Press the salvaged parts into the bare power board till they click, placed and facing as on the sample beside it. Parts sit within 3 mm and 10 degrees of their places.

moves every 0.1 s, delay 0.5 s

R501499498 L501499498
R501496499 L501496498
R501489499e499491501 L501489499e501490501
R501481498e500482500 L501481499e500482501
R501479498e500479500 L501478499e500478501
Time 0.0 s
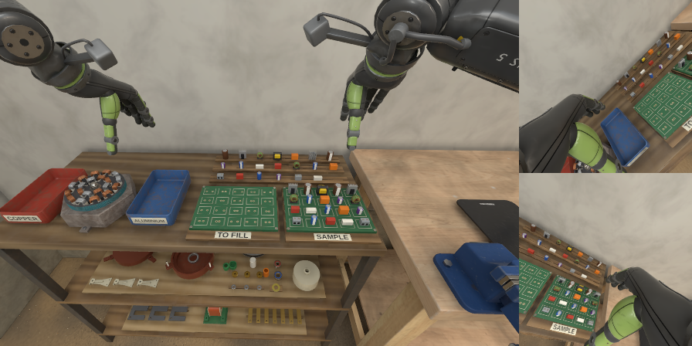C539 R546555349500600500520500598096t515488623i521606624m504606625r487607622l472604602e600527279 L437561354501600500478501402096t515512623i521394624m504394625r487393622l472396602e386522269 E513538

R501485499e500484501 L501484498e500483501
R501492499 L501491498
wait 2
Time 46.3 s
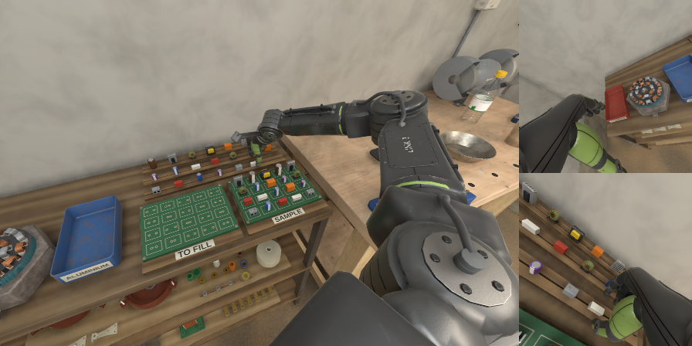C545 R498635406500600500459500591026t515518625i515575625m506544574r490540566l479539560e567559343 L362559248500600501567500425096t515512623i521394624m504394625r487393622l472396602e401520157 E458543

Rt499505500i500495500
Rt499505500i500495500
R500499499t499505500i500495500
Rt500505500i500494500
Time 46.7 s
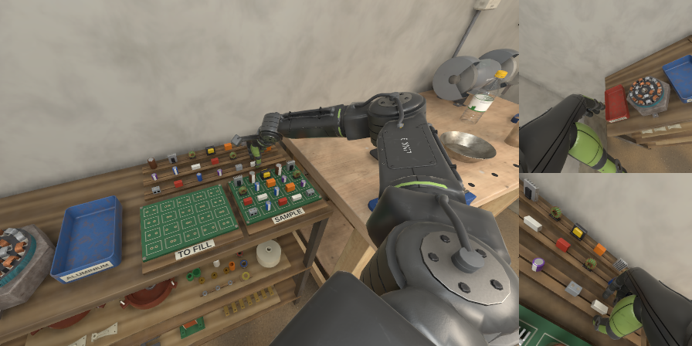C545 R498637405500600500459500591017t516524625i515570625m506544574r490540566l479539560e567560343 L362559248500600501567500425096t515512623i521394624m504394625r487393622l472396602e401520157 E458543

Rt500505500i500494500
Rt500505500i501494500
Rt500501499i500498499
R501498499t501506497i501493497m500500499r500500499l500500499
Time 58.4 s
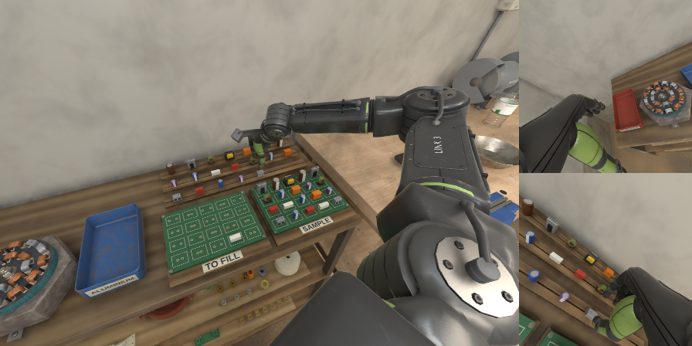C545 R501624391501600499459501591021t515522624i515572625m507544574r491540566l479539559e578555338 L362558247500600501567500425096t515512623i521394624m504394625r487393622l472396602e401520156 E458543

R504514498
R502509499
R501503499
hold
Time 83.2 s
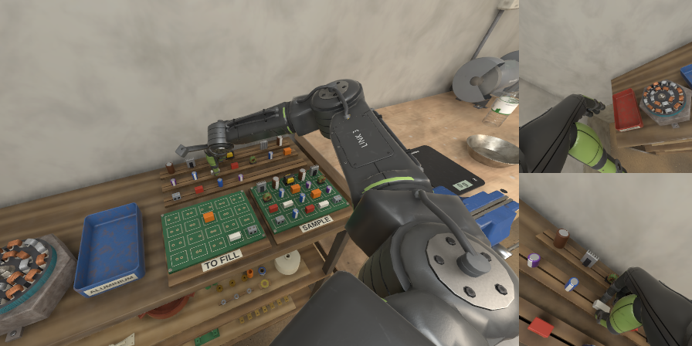C545 R464636392500600500459501591003t515533624i516559626m506543574r490540566l478540559e540556348 L362557248500600501567500425096t515512623i521394624m504394625r487393622l472396602e402520157 E458543

R500477471m500500497r500500497e509484498
R499484462m500500497r500500497l500500498
R498492456m500500497l500500498
R497497453t502513496m500500497r500500497l500501498
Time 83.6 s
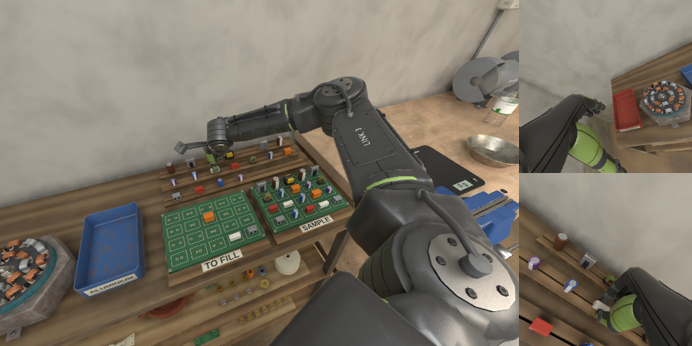C545 R464632391500600500459501591001t515534624i516557625m506543574r490540566l478540559e542554347 L362557247500600501567500425096t515512623i521394624m504394625r487393622l472396602e402520157 E458543

R498499453
R498499452m500500497r500501497l500501498
R498499452e488496500
R498500452m500500497l500501498e484496500
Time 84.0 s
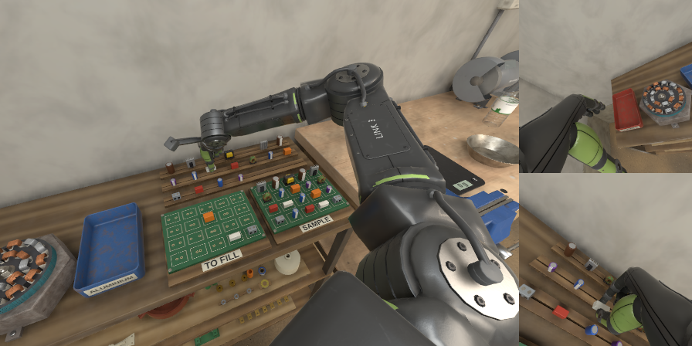C545 R464623380500600500459500591000t515535624i517556625m506543570r490540562l479540556e546549347 L362557248500600501567500425096t515512623i521394624m504394625r487393622l472396602e402520157 E458543

R498501453m500501498r499501498l500501498e481498500
R498505454e478503500
R498509458e477506500
R499514466m500501499r500502499e477509499
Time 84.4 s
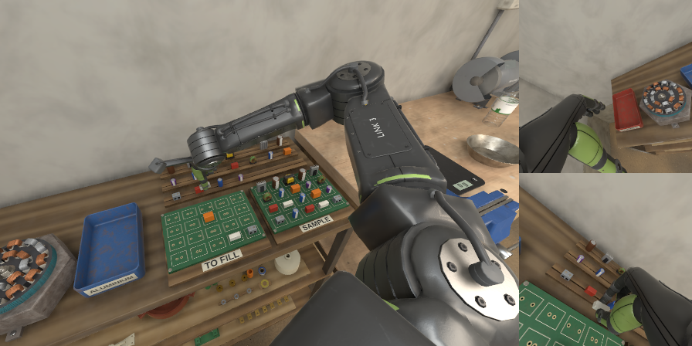C545 R463622360501600500460500591000t515535624i517556625m506544567r490540559l479541554e545548347 L362557248500600501567500425096t515512623i521394624m504394625r487393622l472396602e402520157 E458543

R500516476e481510499
R501513486e489509500
R501509494e494505500
R501504498
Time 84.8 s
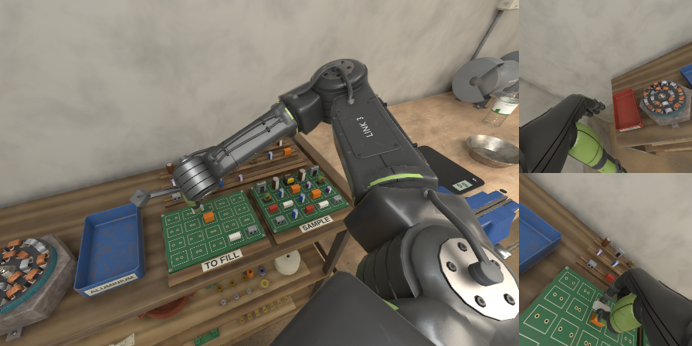C545 R462624340501600500459500591001t515535624i517556625m506544564r490541556l478542551e537548347 L362558248500600501567500425096t515512623i521394624m504394625r487393622l472396602e402520157 E458543

hold
hold
hold
hold
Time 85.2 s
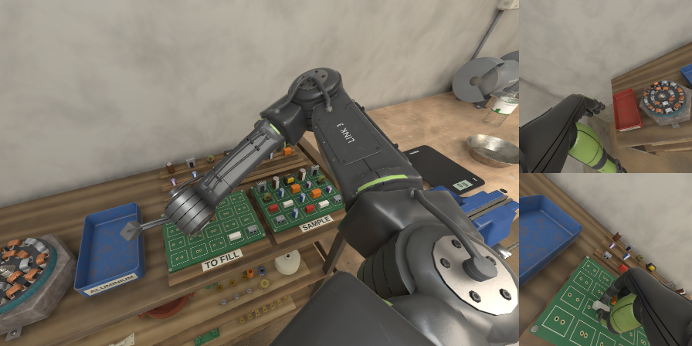C545 R462630329501600500460500591001t515535624i517556625m506545563r490543556l478542551e529552347 L362557248500600501567500425096t515512623i521394624m504394625r487393622l472396602e402520157 E458543

R502499501500500501500t503514496
hold
hold
R501499500
hold
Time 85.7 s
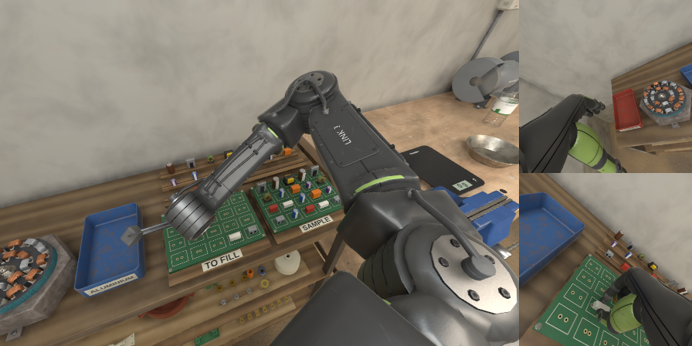C545 R462631328501600500459501591001t515535624i517556625m506545563r490543556l478542551e528552346 L362558248500600501567500425096t515512623i521394624m504394625r487393622l472396602e402520157 E458543

hold
R500500500501503499500
R500502501502505498500
R500503501502504499500
R501503500
R502504500
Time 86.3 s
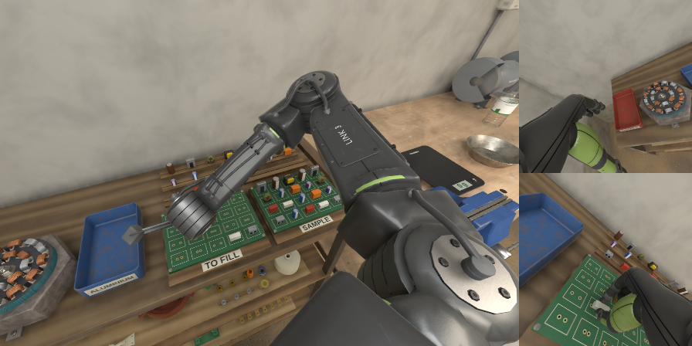C545 R462631328501600500459500591001t516535624i517556625m506545563r490543556l478542551e529552347 L362558248500600501567500425096t515512623i521394624m504394625r487393622l472396602e402520157 E458543

R502505500
hold
hold
hold
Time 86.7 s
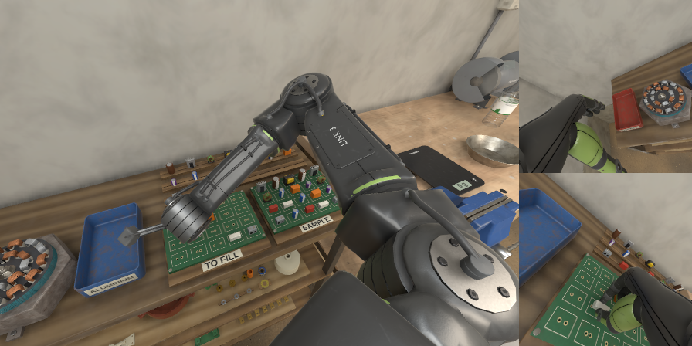C545 R461632329502600502464499593001t516535624i517556625m506545563r490543556l478542551e526553346 L362558248500600501567500425096t515512623i521394624m504394625r487393622l472396602e402520157 E458543

R502502500t503522491i503479491m500499501r500500501l500500501
R502503500500501500500t505533484i506468483
R502505500t505534483i506468482
R502507500i506467481m500500499l501500500
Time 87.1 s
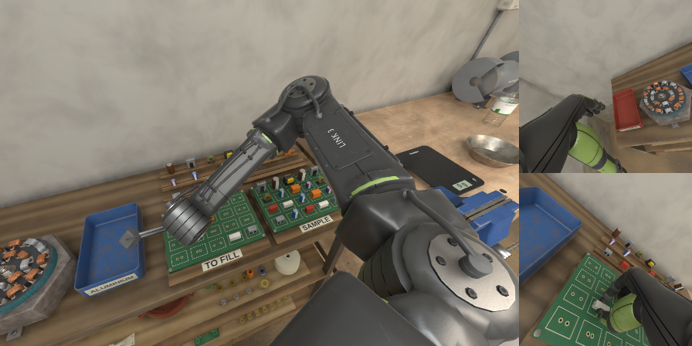C545 R461633329502600502464499593001t516535624i517556625m506545563r490543556l478542551e525554346 L362558248500600501567501425096t515512623i521394624m504394625r487393622l472396602e401520157 E458543

R503509500r500500499
R503510500
R503511501
R503511501
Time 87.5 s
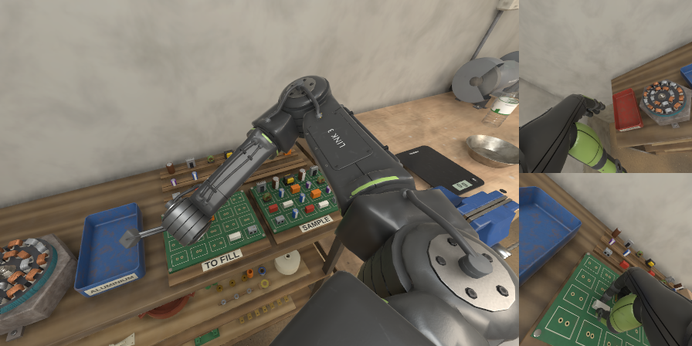C545 R461633329502600502465498594000t516536624i517556625m506545564r490543556l478542551e525554346 L362558248500600501567500425096t515512623i521394624m504394625r487393622l472396602e401520157 E458543

R503511501t505532484i507467481l500500499
hold
R502506501
R503502500
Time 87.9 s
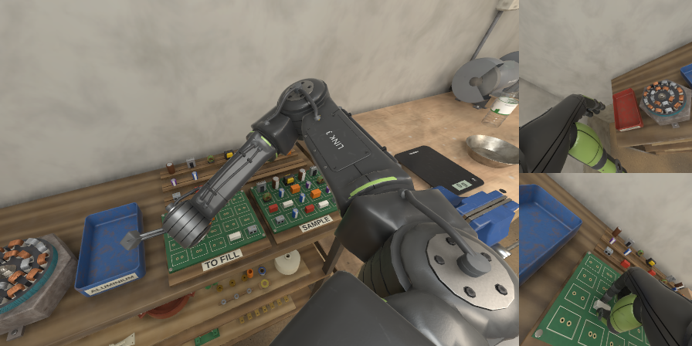C544 R461635329502600503465498594000t515536623i516556625m506545563r490543556l478542551e525556347 L362558248500600501567500425096t515512623i521394624m504394625r487393622l472396602e401520158 E458543

R503502500499500499500
hold
hold
R503502499500500500500t503526489i505474487
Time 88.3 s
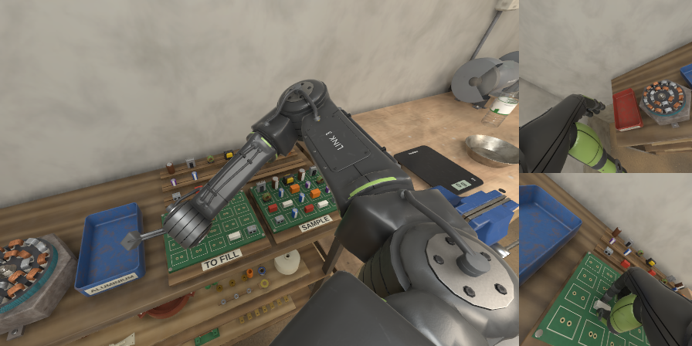C544 R461635330501600503465497594000t515536623i516556625m506545563r490543556l478542551e524556347 L362558248500600501567501425096t515512623i521394624m504394625r487393622l472396602e401520158 E458543

Rt501509497i502491497
R502501499500500500500t500499500i500501500
Rt500497500i499503500
R502500499t500495500i499504500
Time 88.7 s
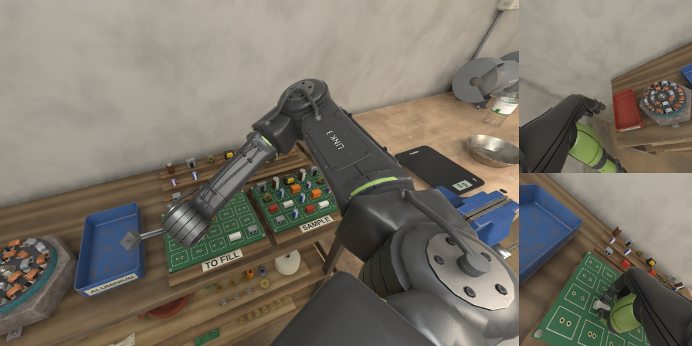C545 R461635329502600502465499594000t515536623i516556625m506545563r490543556l478542551e525556346 L362558248500600501567500425096t515512623i521394624m504394625r487393622l472396602e402520157 E458543

R502498499t500487500i499513499m500501503r500498504l500498504
R502493500t500490500i499514499m500499504r500499504l500499503
R501489502t500494501i499509500m500499508r500498507l501498506e502491500
R500486509i500502501m500500506l500499502e505488500
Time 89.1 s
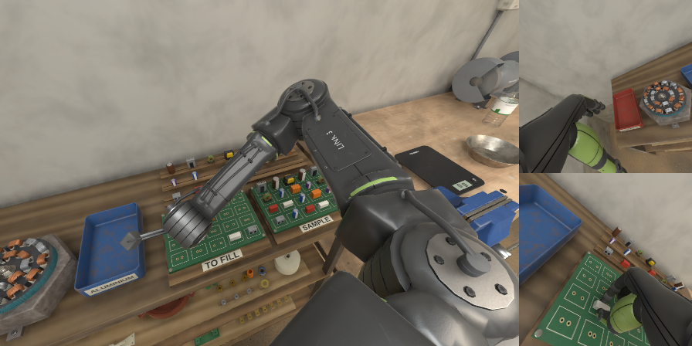C545 R461634329502600503465498594001t515535624i517557626m506545563r490543556l478542551e525556346 L362558248500600501567500425096t515512623i521394624m504394625r487393622l472396602e402520157 E458543

R499484518m500500506r500500504l500500502
R498488529500499500500m500500502r500500502l500500502
R496493537499498501500m500500502r500500502
R495497543499498501500m500500502r500500502
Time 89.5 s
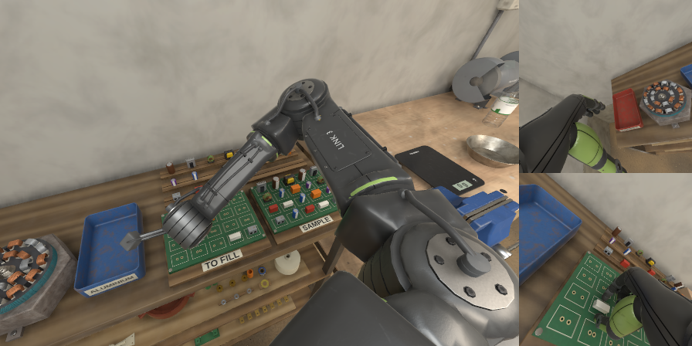C545 R462634328502600502465498594017t515524624i515569625m506545565r490541559l478540553e525555346 L362558248500600501567500425096t515512623i521394624m504394625r487393622l472396602e402520157 E458543

R495499546499498500500r500500502l500500502e513497501
R495500547499498500500e508496500
R495500546
R496504540500498501500l501499501
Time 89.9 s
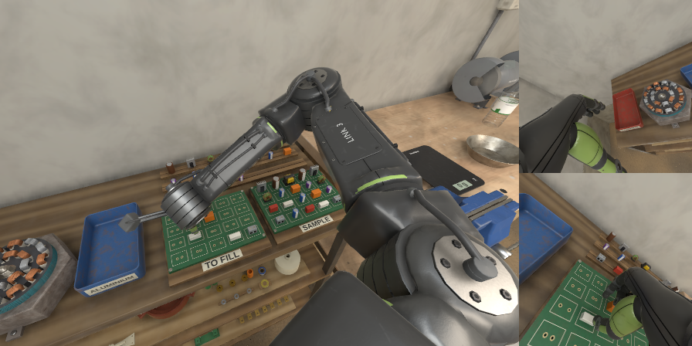C545 R461628336502600502464498593019t515523625i515571626m506544572r490541564l478540556e530551347 L362557248500600501567500425096t515512623i521394624m504394625r487393622l472396602e402520157 E458543

R497507533
R499508523500499500500
R499505513
R500502505
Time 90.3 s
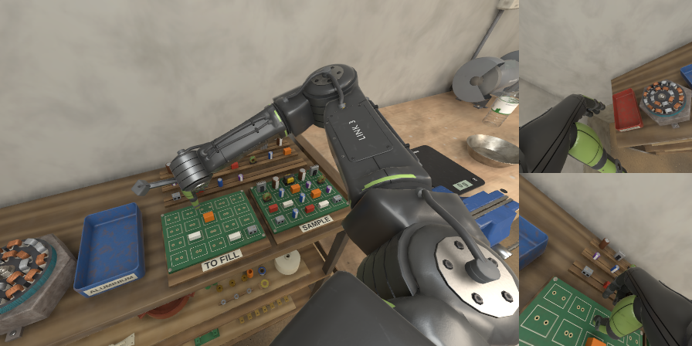C545 R457628355501600500462500592019t515523625i515571626m506544574r490540566l478540559e535549347 L362557248500600501567500425096t515512623i521394624m504394625r487393622l472396602e402520157 E458543

R501500501
hold
hold
hold
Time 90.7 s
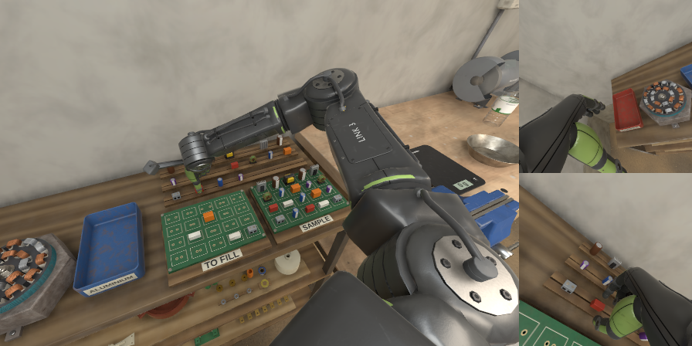C545 R455630369501600499460501592019t515523625i515571626m506544574r490540566l479539560e536552347 L362557248500600501567500425096t515512623i521394624m504394625r487393622l472396602e402520157 E458543

hold
hold
R501500499
hold
R501499499
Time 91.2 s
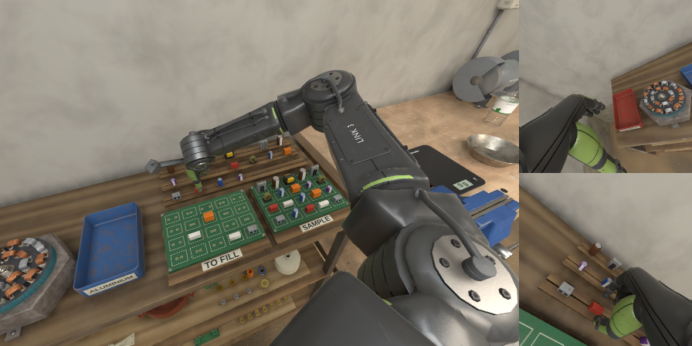C545 R455631371501600500460501591019t515523625i515571626m506544574r490540566l479539560e536552347 L362557248500600501567500425096t515512623i521394624m504394625r487393622l472396602e402520157 E458543

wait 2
R501502500t500506500i500494500
R500506500
R500508500499500501500t500506500i500494500
R501507500t500505500i500493500
R502504500t500505500i500493500
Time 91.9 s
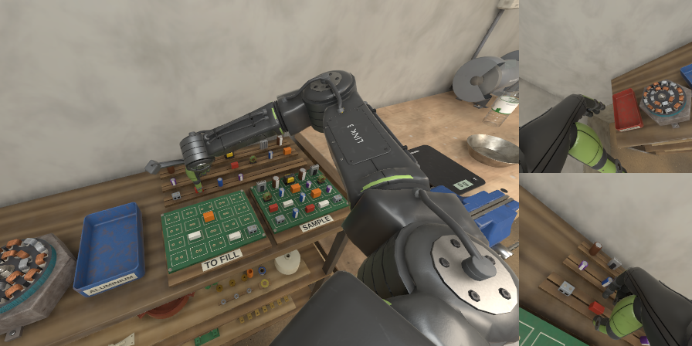C545 R455631371501600500460501591019t515523625i515571626m506544574r490540566l479539560e536552347 L362557248500600501567500425096t515512623i521394624m504394625r487393622l472396602e402520157 E458543

R502502499t500505500i500493500
Rt500505500i501493500
R501500500t500505500
Rt500503499i501494498
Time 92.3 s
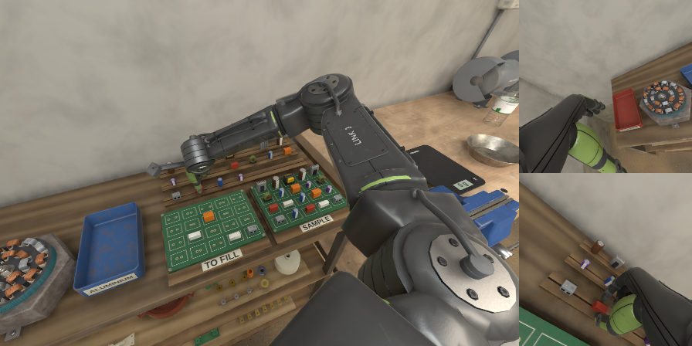C545 R455634371500600499460501591010t515529625i515565626m506544574r490540566l479539560e535554347 L362557248500600501567500425096t515512623i521394624m504394625r487393622l472396602e402520157 E458543

R501499499t501509497i502490496m500500498r500500498l500501498
R501494499t501514495i502485494m500500497r500500497l501500497
R500487497t502516494i503485494m500500497l501500497e500492500
R500476489m500500497r500500497l501500497e500484499
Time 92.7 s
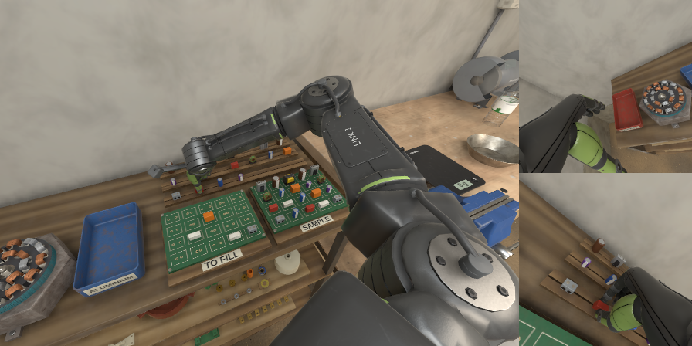C545 R455635371500600499460501592002t515534625i516558627m506544574r490540566l479539560e535555347 L362557248500600501567500425096t515512623i521394624m504394625r487393622l472396602e402520157 E458543

R499468480t502514495m500500497r500500497
R498469468m500500497l500500498
R496473460i501485494m500500497r500500497l500500498
R495490453
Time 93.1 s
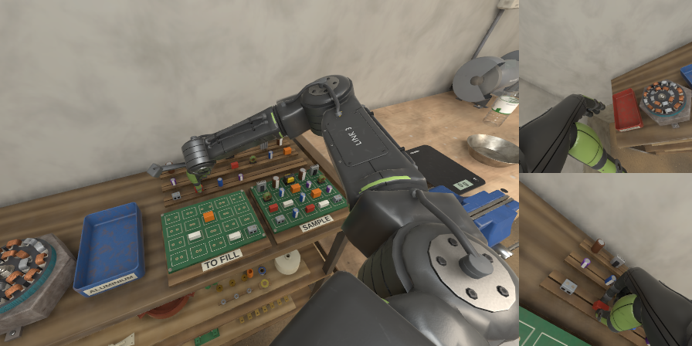C545 R455634371500600499460501592000t515535625i516557626m506544572r490540564l479539558e535554347 L362557248500600501567500425096t515512623i521394624m504394625r487393622l472396602e402520157 E458543

R495504449m500500497r500500497l500501498
R495514447e472505497
R495517449e469506496
R496516455m500501497r499501498l500501499e470508495
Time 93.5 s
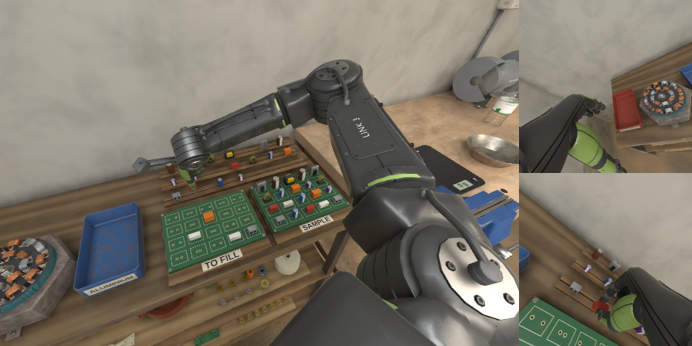C545 R454622360500600499460501591000t515535624i518557626m507544568r491540561l479539555e536548347 L362557248500600501567500425096t515512623i521394624m504394625r487393622l472396602e402520157 E458543

R497513462
R499509474
R500504485r500502499l500501499
R501501493
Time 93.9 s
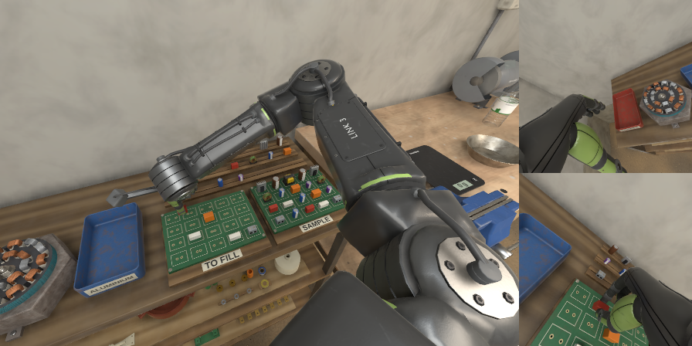C545 R452625339500600499460501591000t515535624i516557626m507544565r491540558l479540553e529548346 L362557248500600501567500425096t515512623i521394624m504394625r487393622l472396602e402520157 E458543

hold
hold
R501499500
hold
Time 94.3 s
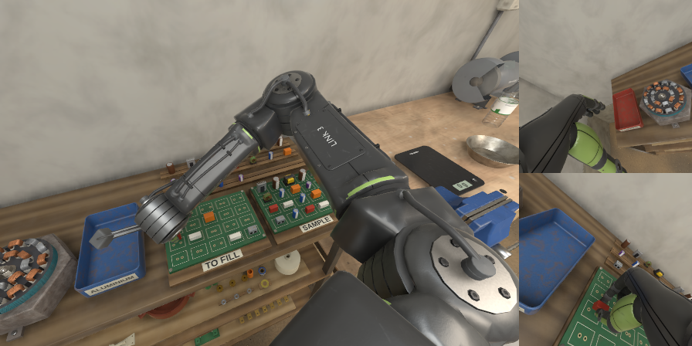C545 R451630325501600500460501592001t515535624i516557626m507545563r490541557l478541552e518551344 L362558248500600501567500425096t515512623i521394624m504394625r487393622l472396602e402520157 E458543

R501501501501501500500
R502502501502502501500
R502503501
R501503500
R501504500
R502505500
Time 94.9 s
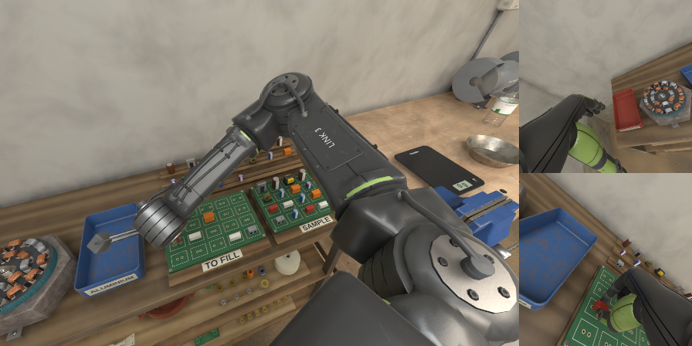C545 R451630324501600499460501591001t515535624i516557626m507545563r490543556l478542551e517552344 L362558248500600501567500425096t515512623i521394624m504394625r487393622l472396602e402520157 E458543

R502504500
hold
hold
R502503500500500500500t503523491i504477490m500500501
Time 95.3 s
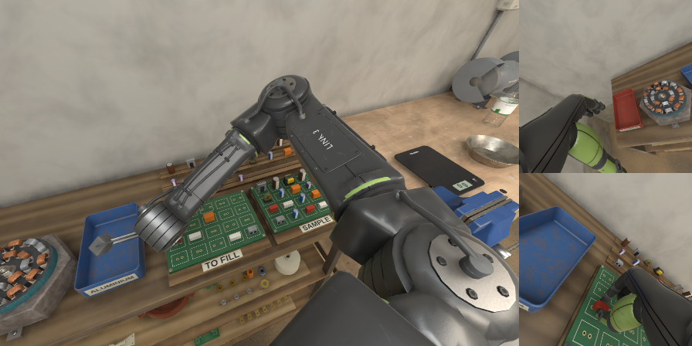C545 R451632324500600501461499592001t515535624i516557626m507545563r490543556l478542551e516553343 L362558248500600501567500425096t515512623i521394624m504394625r487393622l472396602e402520157 E458543

Rt505534483i507467481
R503506499t505535483i507466481
R503508499m500500499
R503510500500499500500i507466480
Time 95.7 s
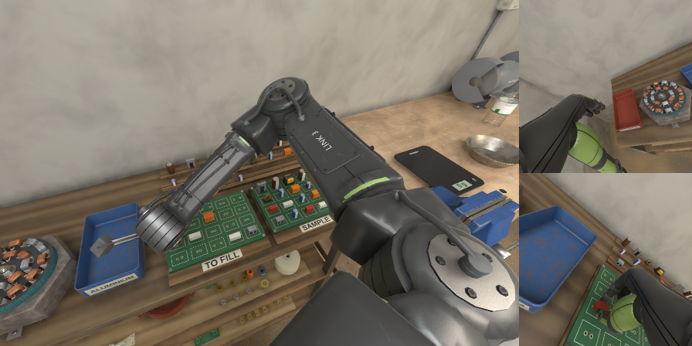C545 R450632325500600501461499592001t515535624i516556626m507545563r490543556l478542551e516554344 L362558248500600501567500425096t515512623i521394624m504394625r487393622l472396602e402520157 E458543

R503512500
R503513500
R503514500
hold
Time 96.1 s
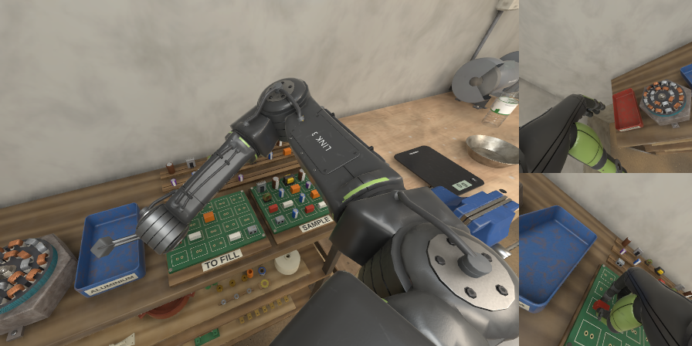C545 R450633324499600502461498592000t515536624i516556626m507545564r490543556l478542551e516554344 L362558248500600501567500425096t515512623i521394624m504394625r487393622l472396602e401520158 E458543

R502513500
R502508500e497500499
R503503500
R503502500
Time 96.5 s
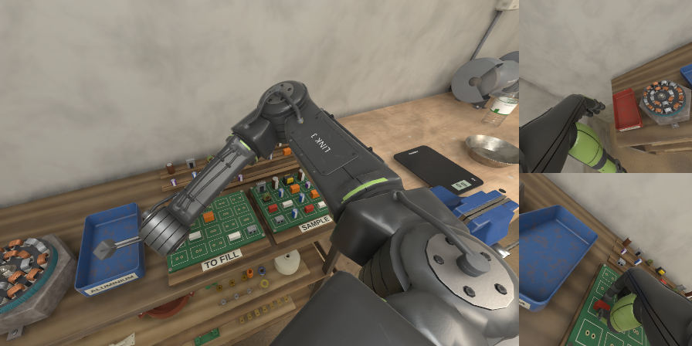C544 R450634325498600502461497592000t515536624i516556625m507545563r490543556l478542551e515556344 L362558248500600501567501425096t515512623i521394624m504394625r487393622l472396602e401520158 E458543

hold
hold
hold
Rt502518493i504481492
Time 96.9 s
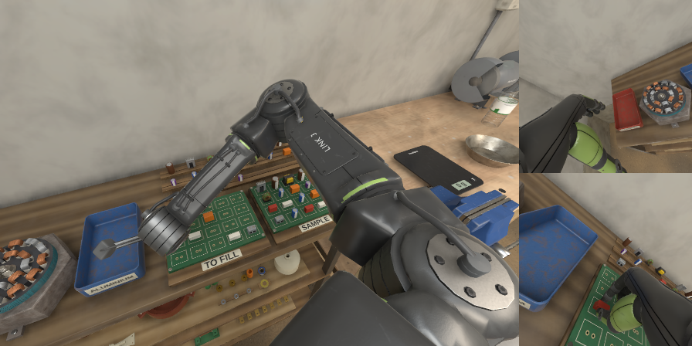C544 R450634325498600502461497592000t515536624i516556625m507545563r490543556l478542551e515555344 L362558248500600501567501425096t515512623i521394624m504394625r487393622l472396602e401520158 E458543

R503502499t499500500i500499500
R502501499500499500500t499498500i497502500
Rt497496500i493504499
R501500499t499490500i497509499m500499503r500499502l500499501
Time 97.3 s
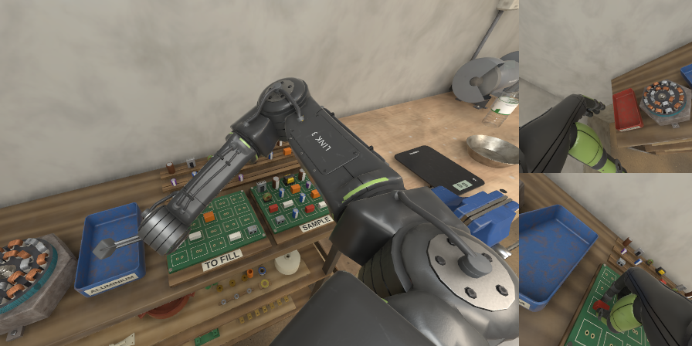C545 R450634324499600502461498592000t515536624i516556625m507545563r490543556l478542551e516554344 L362557248500600501567500425096t515512623i521394624m504394625r487393622l472396602e402520158 E458543

R502497499t499485500i497516499m500500504r500497503l500499503
R502492500t500490500i498513500m500499508r500498506l500499503
R501489503i499506500m500499507r500499504l501498506
R498484510m500499506r500500503
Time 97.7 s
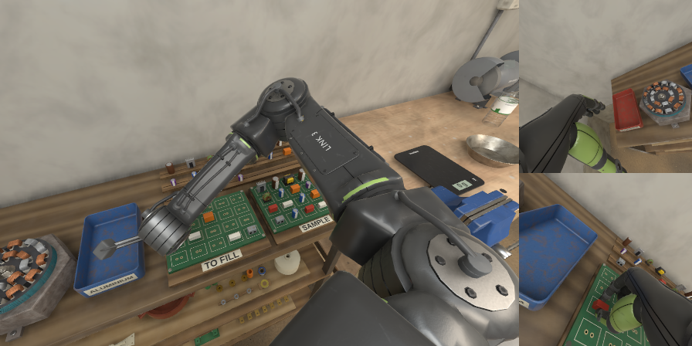C545 R451634324499600502460498592003t516534624i517559626m507545563r490543556l478542551e516554343 L362557248500600501567500425096t515512623i521394624m504394625r487393622l472396602e401520157 E458543

R495480518m500500504r500500502l500500503
R492482530r500500502l500500502e511488502
R489489539499500500500r500500502e511491502
R487495545r500500502e509497502
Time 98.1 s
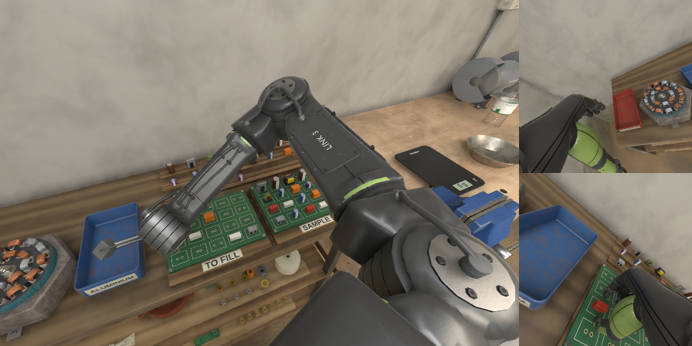C545 R451632324499600502460498592022t515521624i515573625m507544569r490540561l478541554e516554344 L362557248500600501567500425096t515512623i521394624m504394625r487393622l472396602e402520157 E458543

R487498548r500500502e504502501
R486498549500499500500e499502500
R486499549500499499500
R486502548
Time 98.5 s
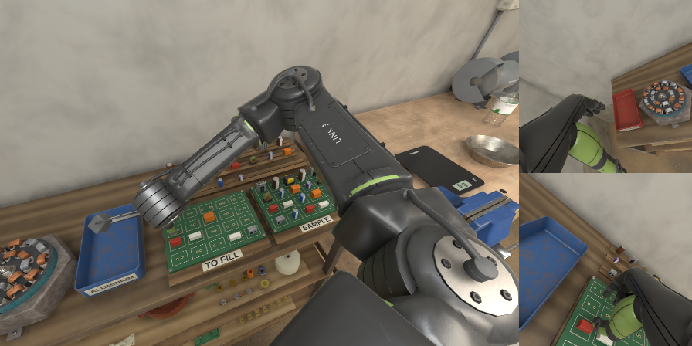C545 R448626334499600502460498592022t515521624i515573625m507543574r490540564l478539558e520550344 L362558248500600501567500425096t515512623i521394624m504394625r487393622l472396602e402520157 E458543

R486506547500500500500
R488511542
R490514534500500500500
R494512523
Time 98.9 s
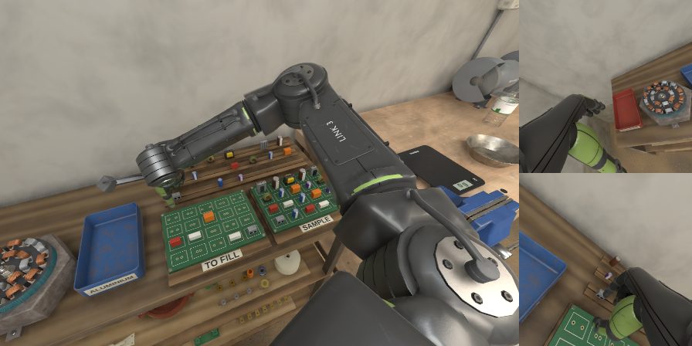C545 R441624354500600500459500591022t515521624i515573625m507544574r490540566l478539559e522549345 L362557248500600501567500425096t515512623i521394624m504394625r487393622l472396602e402520157 E458543

R497508514e490507497
R500503506
R501500501
R501500499
